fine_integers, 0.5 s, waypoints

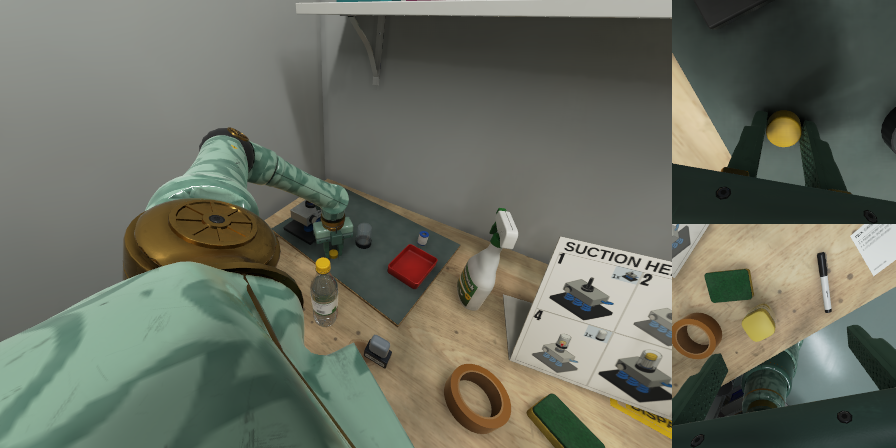R 465 -148 297, 0 0 -100, 9 -100 0, 110. L 319 566 26, 0 0 -100, 98 -21 0, 31. Base. Head 62 41. Camera 69 75 617, 36 67 -65, 88 -47 0
46493,-14803,29694,31375,1447,13,11000,31926,56640,2559,24438,19720,19,3094,0,0,0,10843,7075

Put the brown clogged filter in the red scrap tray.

46498,-14768,29700,31375,1448,16,11000,31918,56698,3656,24437,19692,21,4989,8,-3,-5,10841,7074
